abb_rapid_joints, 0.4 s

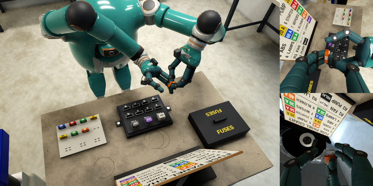R joints 152 16 -118 113 -148 93 -155, 537 113 223, 99 15 2, -12 88 -45, 42, tips 0 -30 146, 12 29 147, -12 29 147. L joints 95 60 -26 95 -82 100 -113, 539 141 248, 18 -47 -86, -98 -18 -11, 2, tips 0 10 145, 12 -9 146, -12 -9 146. Torso joints 413. Base. Camera 948 -156 814, -57 23 -79, 35 94 1
T_ROB_R: MoveAbsJ [151.7,15.8,-117.8,112.9,-148.4,93.2,-154.9], vmax, fine, tool0;
T_ROB_R: g_MoveTo 42.2;
T_ROB_R: Set_thumb [0.0,-30.3,145.8];
T_ROB_R: Set_index [11.5,28.9,146.9];
T_ROB_R: Set_middle [-11.5,29.1,146.7];
T_ROB_L: MoveAbsJ [94.9,59.8,-26.0,94.6,-82.2,100.0,-113.0], vmax, fine, tool0;
T_ROB_L: g_MoveTo 2.1;
T_ROB_L: Set_thumb [0.0,10.2,144.6];
T_ROB_L: Set_index [11.5,-8.9,146.2];
T_ROB_L: Set_middle [-11.5,-9.0,146.2];
Set_torso [413.3];
Set_base [0.0,0.0,0.0];

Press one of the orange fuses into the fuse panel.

T_ROB_R: MoveAbsJ [151.3,16.5,-116.6,113.7,-146.4,94.8,-153.5], vmax, fine, tool0;
T_ROB_R: g_MoveTo 20.0;
T_ROB_R: Set_thumb [0.0,-12.5,140.8];
T_ROB_R: Set_index [11.5,15.4,143.9];
T_ROB_R: Set_middle [-11.5,16.1,143.9];
T_ROB_L: MoveAbsJ [100.1,59.4,-42.0,101.0,-84.5,101.4,-111.4], vmax, fine, tool0;
T_ROB_L: g_MoveTo 0.0;
T_ROB_L: Set_thumb [0.0,-23.4,121.8];
T_ROB_L: Set_index [11.5,19.0,129.2];
T_ROB_L: Set_middle [-11.5,19.3,129.3];
Set_base [0.0,0.1,0.0];
